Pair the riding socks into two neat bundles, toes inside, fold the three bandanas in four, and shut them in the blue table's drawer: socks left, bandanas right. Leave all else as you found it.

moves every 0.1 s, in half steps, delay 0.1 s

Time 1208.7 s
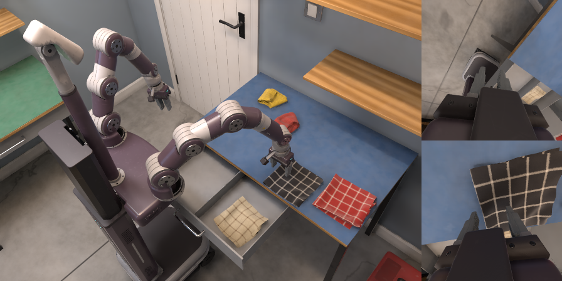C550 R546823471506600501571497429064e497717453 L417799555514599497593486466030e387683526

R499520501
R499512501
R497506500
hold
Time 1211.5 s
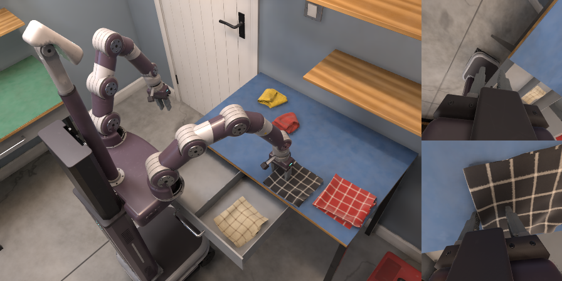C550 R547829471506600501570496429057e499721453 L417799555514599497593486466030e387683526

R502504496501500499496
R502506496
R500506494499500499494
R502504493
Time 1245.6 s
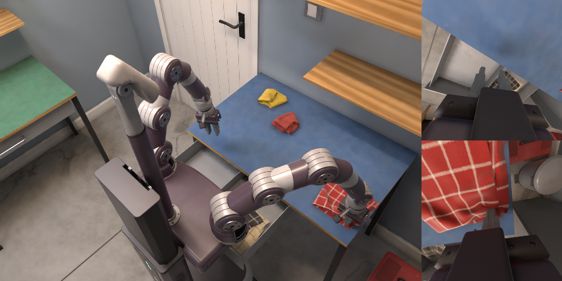C550 R604828410504600504571500429000e558717398 L475799510514599497593486466030e444683481

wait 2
R499500499
R497500500
R493500501
R490500501
R490500501
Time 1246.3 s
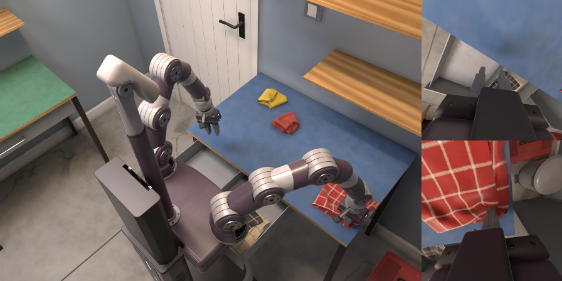C550 R603828410504600504571500429000e558717398 L475799510514599497593486466030e444683481

R489500502
R489500502
R491500502
R491500502
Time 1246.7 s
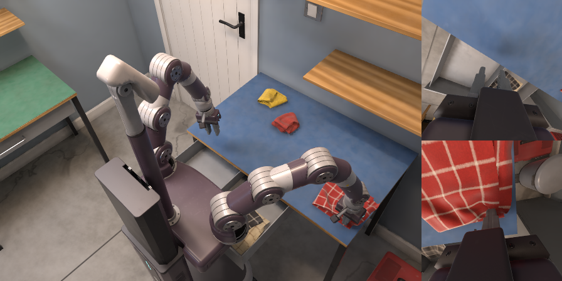C550 R601829410504600504571500429000e557716399 L475799510514599497593486466030e444683481

R490500501
R490500501
R489500502
R489500502
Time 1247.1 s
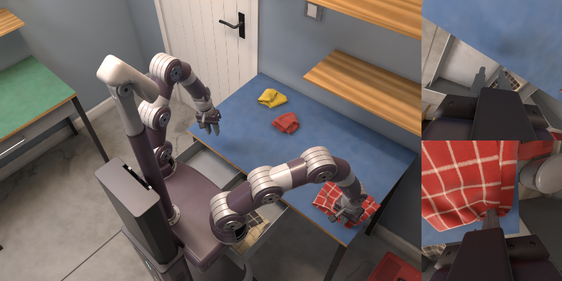C550 R600829411504600504571500429000e557715399 L475799510514599497593486466030e444683481

R491500502
R491500502
R489500502
R489500502
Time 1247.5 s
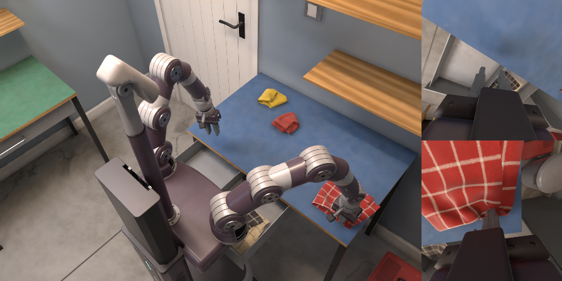C550 R598829411504600504570500429000e556715400 L475799510514599497593486466030e444683481

R491500502
hold
R497500500
hold
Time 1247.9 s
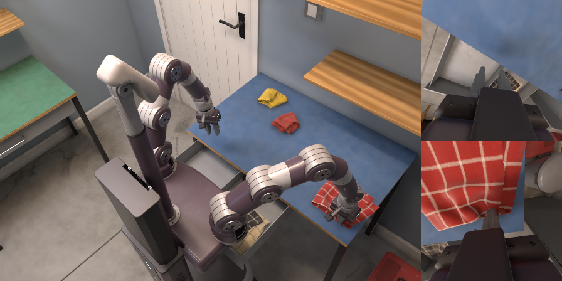C550 R597829411504600504570500429000e556714400 L475799510514599497593486466030e444683481

hold
R497484500
R497468500500500500514
R499460501500500500508
R498462504500500500508
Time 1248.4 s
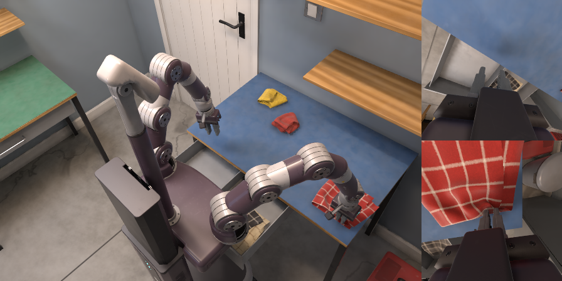C550 R597824412504600504570500429006e554711399 L475799510514599497593486466030e444683481

R497466511
R495470521499500499521
R492474529
R490476539499500499511
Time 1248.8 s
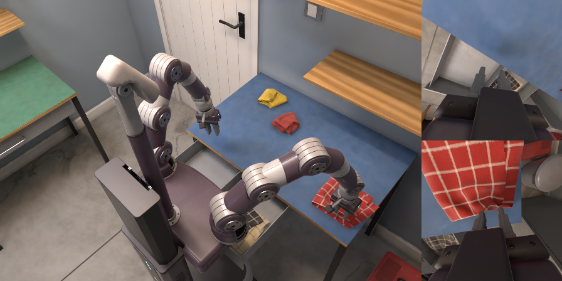C550 R596817416505600503570499429030e550706402 L475799510514599497593486466030e444683481

R488478549
R485480557500500500511
R483484567500500497500
R483488573500500497509
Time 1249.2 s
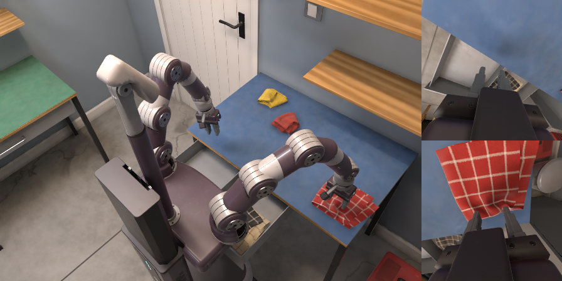C550 R593814428507600502570497429052e546704409 L475799510514599497593486466030e444683481

R481490574
R483494570500500500504
R486496556
R490498539
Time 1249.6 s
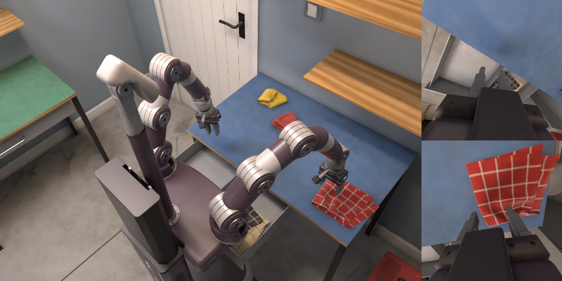C550 R590812443507600502570496429065e544706417 L475799510514599497593486466030e444683481

R493498520
hold
hold
hold
R504506499500500500504
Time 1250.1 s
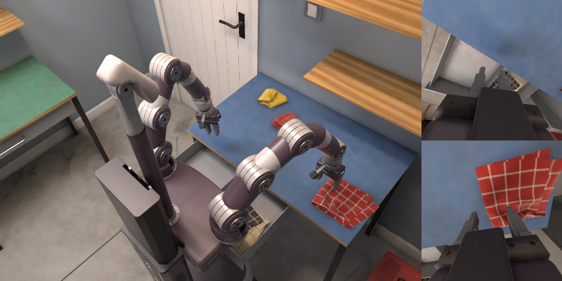C550 R589812446507600502570497429065e543706418 L475799510514599497593486466030e444683481

R511514500
R514524501500498500500
R514530501
R508534500
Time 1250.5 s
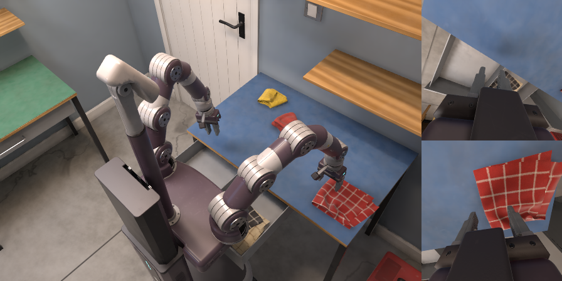C550 R592817446506600502571497429069e546711419 L475799510514599497593486466030e444683481

R503534500500500500500
R501532499500500500505
R499528499
R500520500500500500497
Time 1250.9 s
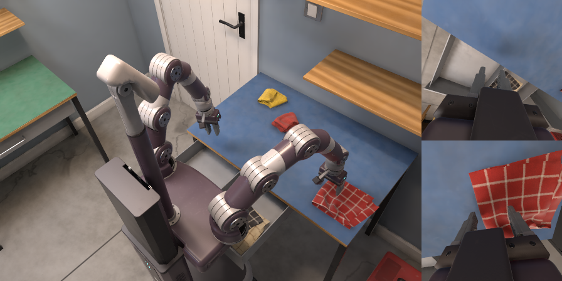C550 R593824446506600502571497429074e549716421 L475799510514599497593486466030e444683481

R497514500
R499506499
hold
hold
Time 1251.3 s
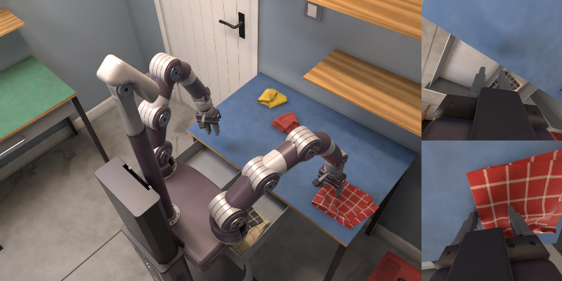C550 R593827446506600502571497429071e550718421 L475799510514599497593486466030e444683481

R497498500
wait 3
R499500499
R499502499
R499504499
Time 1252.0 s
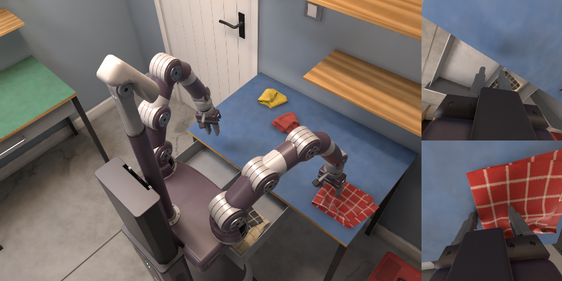C550 R593827446506600502571497429071e550718421 L475799510514599497593486466030e444683481

R499506499499500499500
R499506499
R499504499
R499504499
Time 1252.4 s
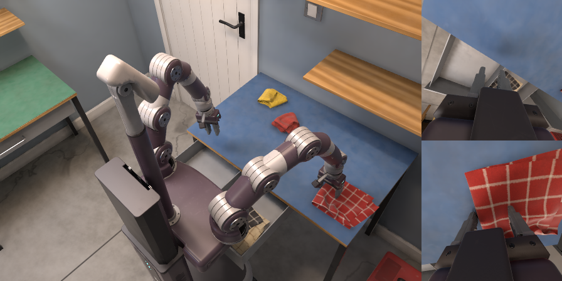C550 R593829446506600501571496429071e550719421 L475799510514599497593486466030e444683481

R499504499
R500506500
hold
R499504499
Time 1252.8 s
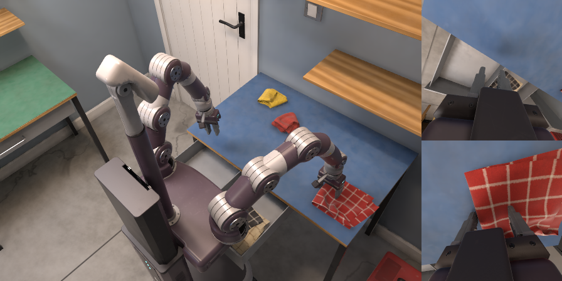C550 R593829446506600501571497430071e551719421 L474799510514599497593486466030e445683482

hold
hold
hold
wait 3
R499504499503500500500
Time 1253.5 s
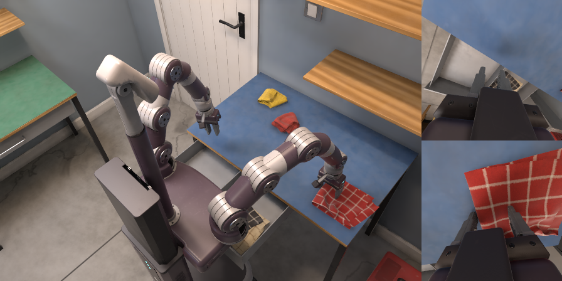C550 R593829446506600501571497430071e550719421 L474799510514599497593486466030e444683481

hold
hold
R499504501500500500500
hold
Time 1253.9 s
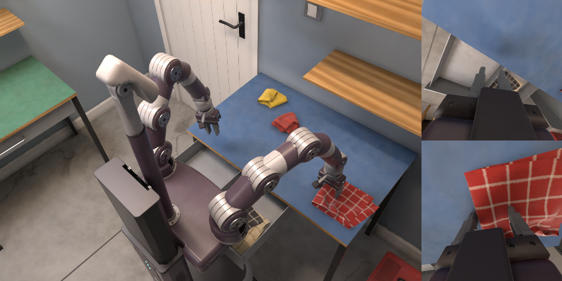C550 R593829446506600502571497429070e551719421 L474799510514599497593486466030e444683481

hold
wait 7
R499504499500500500496
R500504497
R502504496501500499493
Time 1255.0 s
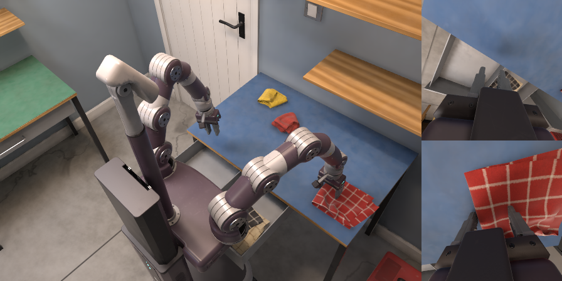C550 R593829446506600501571497430067e551719421 L474799510514599497593486466030e444683481

R503504494
R503504494500500500494
R503504494
R502504496500500500497
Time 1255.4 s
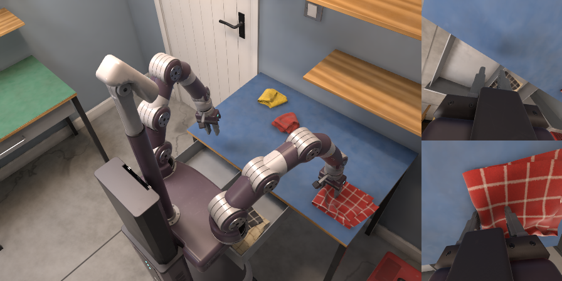C550 R594829445506600501571497430056e551719421 L474799510514599497593486466030e444683481

R503504494
R503506494501500499495
R503504494
R503504494500500500496
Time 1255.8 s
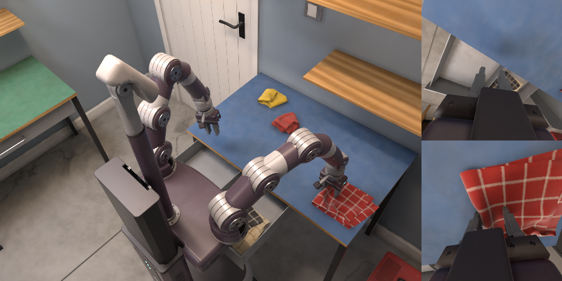C550 R594829445507600501571496429048e551719421 L474799510514599497593486466030e444683481

R503504494
R503504494500500500496
R503504494
R503504494499500499496
